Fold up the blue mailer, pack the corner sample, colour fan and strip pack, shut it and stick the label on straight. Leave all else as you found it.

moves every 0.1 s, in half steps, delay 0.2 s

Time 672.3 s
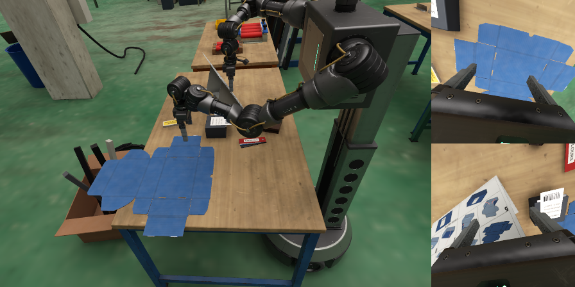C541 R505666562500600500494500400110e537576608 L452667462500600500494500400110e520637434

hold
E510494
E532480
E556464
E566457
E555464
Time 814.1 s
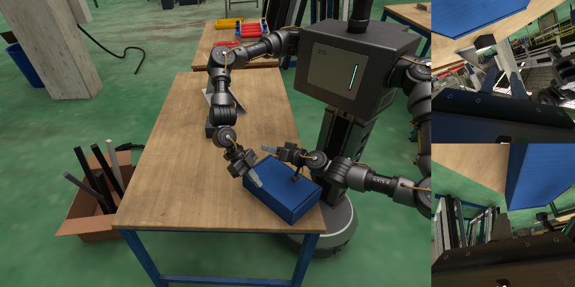C541 R522678392553573456564500577000e494597479 L532667433431521569434443451031e627638341

B477501442
B482501455
B489501471
hold
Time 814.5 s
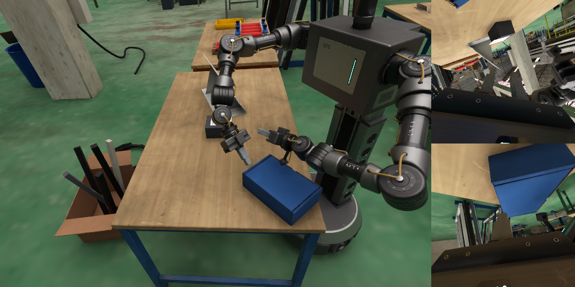C541 R515677419544573447577500564000e504597509 L533667457444521580426443464031e609638349

R500502494 L500502496
L500502494500500500500
L502500496
hold
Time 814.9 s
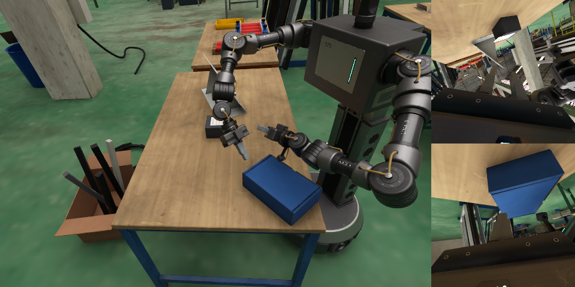C541 R515677423542573446579500562000e507597517 L534667461447521582425443466031e604638352

R500498504
hold
hold
hold
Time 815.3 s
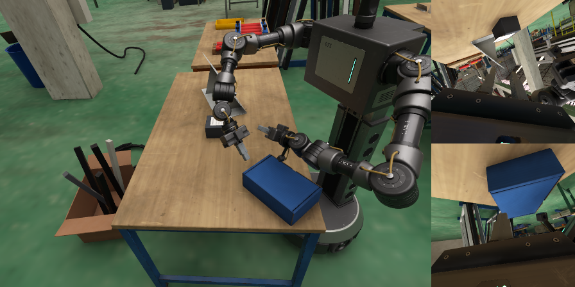C541 R515677423542573446579500562000e507597516 L534667461447522582425443466031e605638352

hold
hold
L481510540491500511500
L464522576484500523500
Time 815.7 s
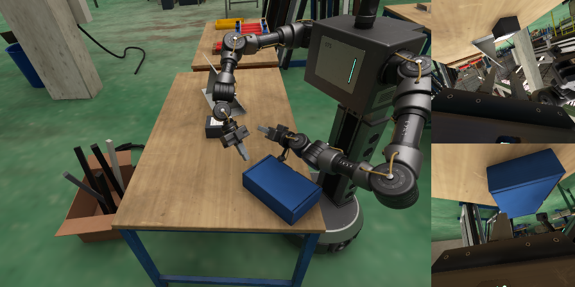C541 R515677423542573446579500562000e507597516 L534667460447521582425443466031e605638352

L453530602478500532500
L452532599478498532500e433546587
L454534598478498532500e438544591
L458538595478498532500e447544595
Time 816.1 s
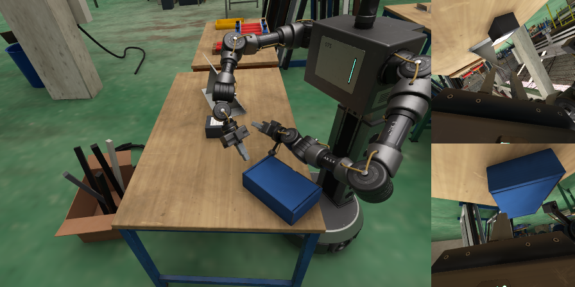C541 R515677423542573446579500562000e507597516 L527671475444522580435429474031e596644362

L458542595480500533500e456544599
L458546593480500531500e462542601
L457552592480500533500e468540606
L454558587480500533500e474538608
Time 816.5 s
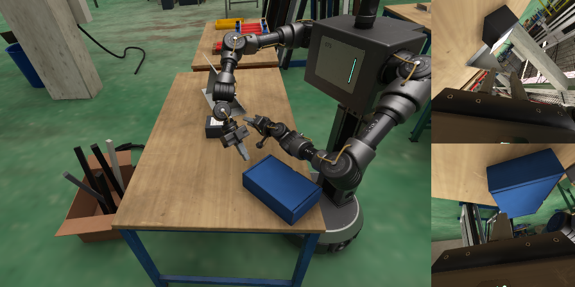C541 R515677423542573446579500562000e507597516 L519678492439520577450415483031e585652380

L451564575479500534500e481532607
L450564557480498531500
L465544531487498521500
L485520511
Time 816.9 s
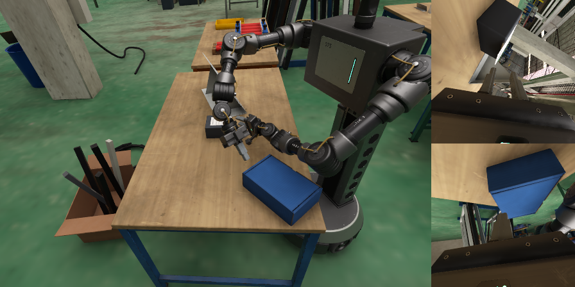C541 R515677423542573446579500562000e507597516 L510689509436516575470405496031e579660401

hold
hold
hold
hold
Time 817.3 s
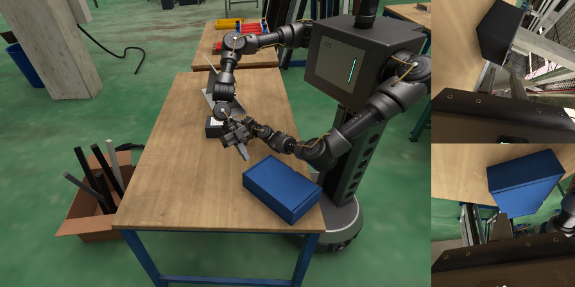C541 R515677423542573446579500562000e507597516 L506694513434515574479402501031e579662409

L481504520
L465508537
L465508542
L477508529
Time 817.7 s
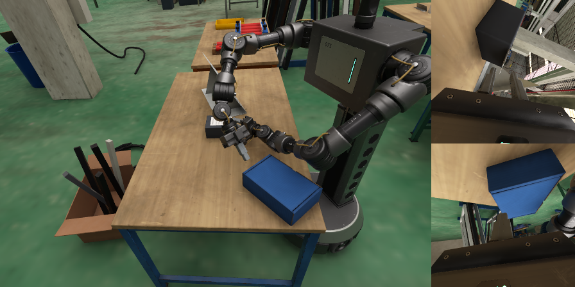C541 R515677423542573446579500562000e507597516 L503695515434515574479402501031e578662411

L487502514
hold
hold
L500500500500500500469
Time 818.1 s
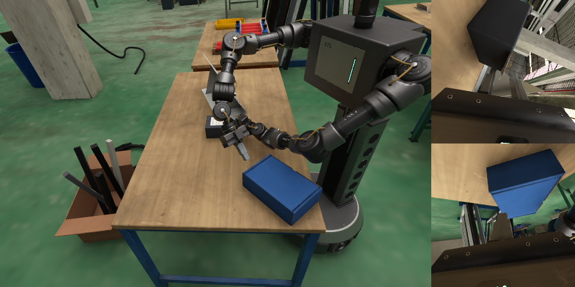C541 R515677423542573446579500562000e507597516 L499696520434515574479402501031e576662420

hold
hold
hold
hold
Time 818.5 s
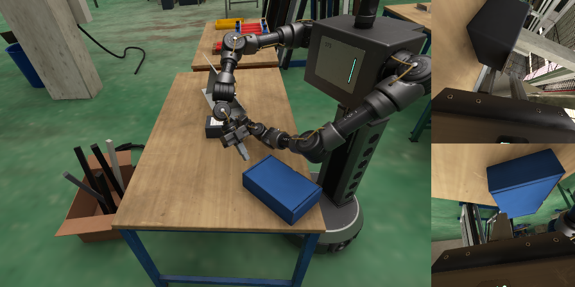C541 R515677423542573446579500562000e507597516 L499696520434515574479402501022e576662420

hold
L503506499498500499500
hold
hold
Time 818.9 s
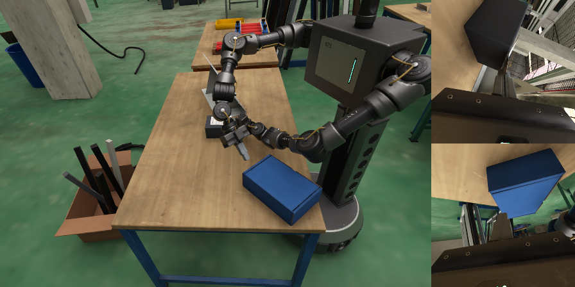C541 R515677423542573446579500562000e507597516 L499695520434514574480402501000e576661420

hold
L504492500
L507474499
L513456499
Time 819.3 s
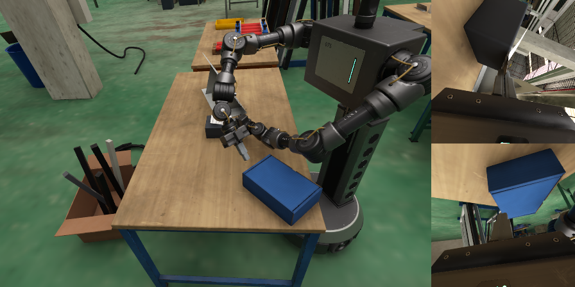C541 R515677423542573446579500562000e507597516 L499695520434514574480402501000e576661420

L522446494
L539448475500496500500e498486447
L550452454500490500500e511494433
L562464431500482500500e531510422
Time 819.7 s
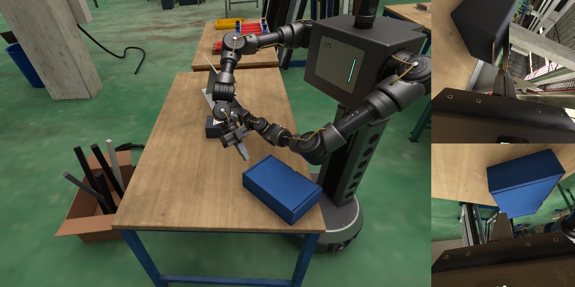C541 R515677423542573446579500562000e507597516 L502687520434515573479402502000e575659415

L568474411502478501500e548524418
L571484400502476501500e561532422
L570490397500474500500e569536429
L568494396500474500500e580540440
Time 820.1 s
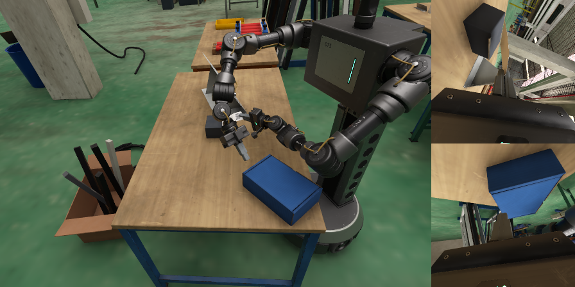C541 R515677423542573446579500562000e507597516 L514680505425515565479402499000e580660400

L567498394500474500500e587544448
L568498392501472503500e596544454
L569500393501472503500e601544460
L564500390501472503500e603536463
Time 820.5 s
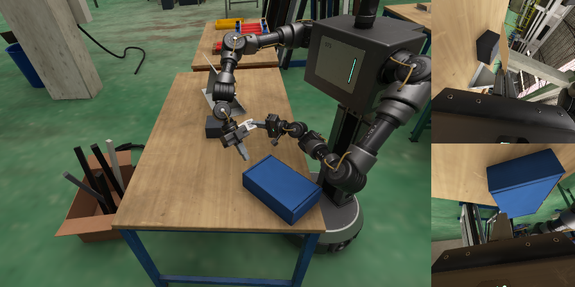C541 R515677423542573446579500562000e507597516 L528679484415516551479402496000e595667387

L559500386500472500500e603530463
L555502384500472500500e600520464
L554502384499472502500e598510463
L549502380499472502500e592496457
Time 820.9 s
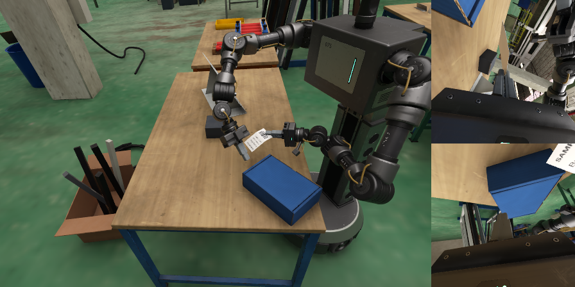C541 R515677423542573446579500562000e507597516 L541678462408516535480402492000e614674379

L543502379499474502500e583482448
L534502378499478502500e570464438
L523502379500482500500
L503502390500486500500
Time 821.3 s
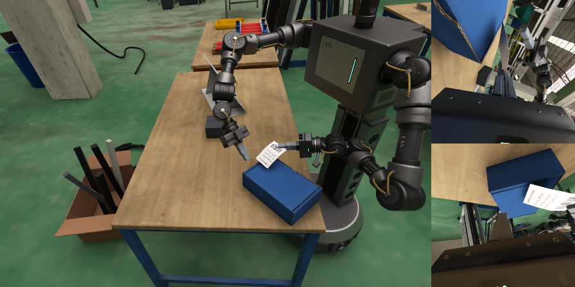C541 R515677423542573446579500562000e507597516 L550679439403515518482402489000e632673369

L486502409
L483502443499494502500
L492500477500498500500
hold
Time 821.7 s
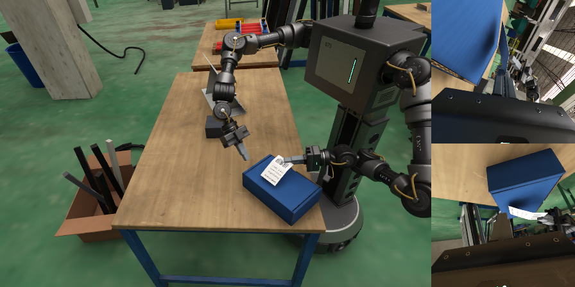C541 R515677423542573446579500562000e507597516 L551679420402515511483402487000e640662356

hold
L499500502
L501508503
L506524507
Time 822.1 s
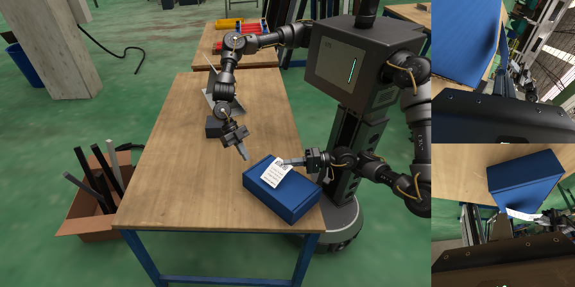C541 R515677423542573446579500562000e507597516 L550679418402515510483402487000e641660354

R514506488 L509534510
R540516467502500501500 L508534508e500512511
R564528447505498504500 L507528505e497508507
R571532439505498504500 L506526502
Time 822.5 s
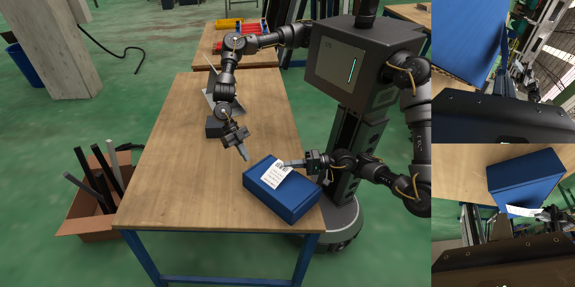C541 R516678422542573446579500562000e507597516 L551684419402515510484402487000e641662356

R570532438505500504500 L506520502
R568530442505500504500
R557530453
R534532471
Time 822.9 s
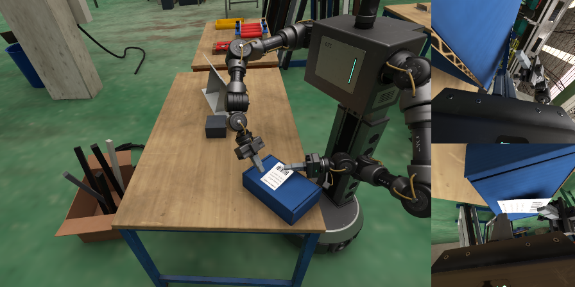C541 R530684410541576449578500562000e512601504 L552688419402515510484402487000e641663357

R514534488
R503530499
R499522502
hold
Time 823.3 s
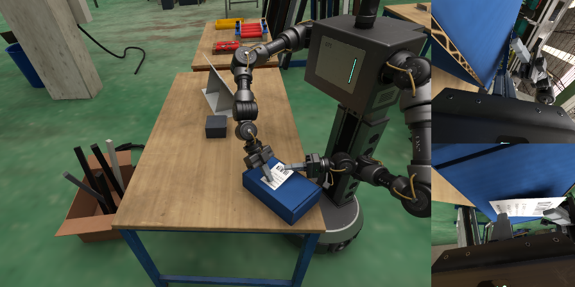C541 R536690404540577450578500563000e517606497 L552688419402515510484402487000e641664358

hold
L502500501500500500513
hold
hold
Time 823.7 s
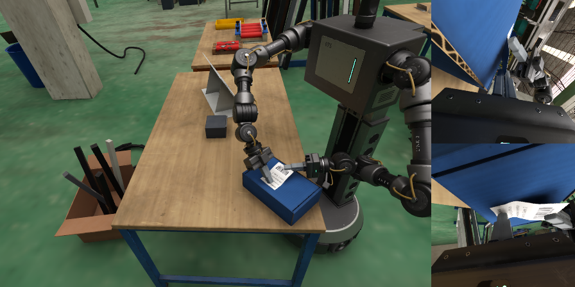C541 R536692405540576450578500563000e517608496 L552688419402515510484402487000e641663357

hold
L503500499
L520498500
L543496501
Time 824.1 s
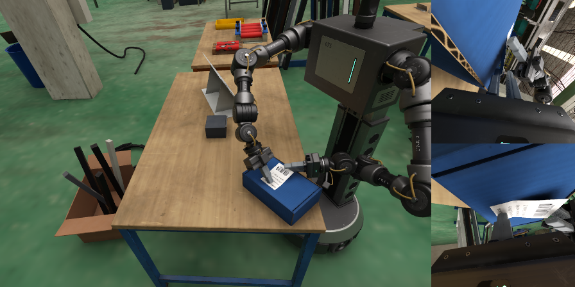C541 R536692405540576449578500563000e517608496 L552688419402515510484402487013e641664358

L565498501
L572506500
L566524502
R503504503 L554540501e552508511
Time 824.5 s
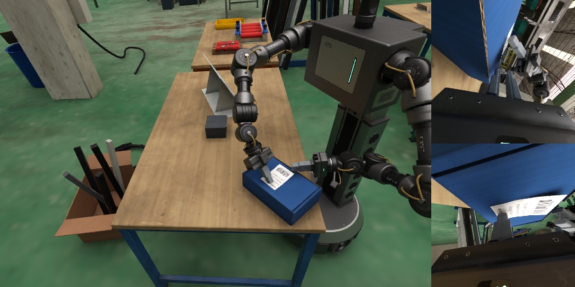C541 R536692405540576449578500563000e517608496 L559688420402515510483402487013e647664357

R518504514 L528550496e534510512
R533504529e487488521 L507550494
R546506539 L495532496
R549506543
